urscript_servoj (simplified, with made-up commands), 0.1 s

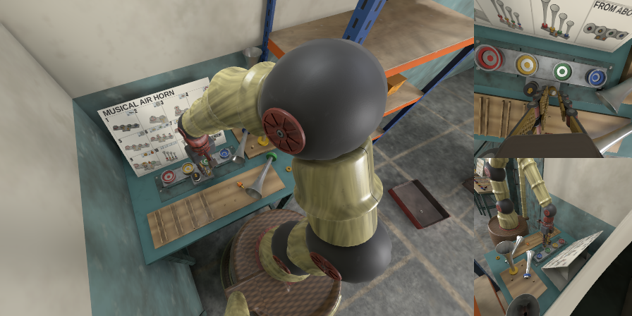R joints -20 -5 30 115 -3 40 5, 422 134 71, 2 -3 -100, 28 -96 3, 22. Torso joints 99. Camera 37 167 774, 47 -20 -86, -39 -92 0
servoj([-0.3474, -0.0907, 0.5187, 2.0131, -0.0459, 0.6899, 0.0948])
rq_move(213)
set_torso([0.099])

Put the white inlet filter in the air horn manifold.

servoj([-0.2993, -0.1092, 0.5202, 2.0272, 0.0553, 0.6681, -0.3072])
rq_move(205)
